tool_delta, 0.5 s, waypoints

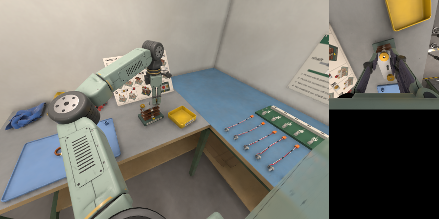R -49 394 549, 0 100 0, 29 0 -96, 31. Base. Camera 1319, 0 65 76, 100 0 0

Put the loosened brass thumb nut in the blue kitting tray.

R501500501500500639500 B500500500
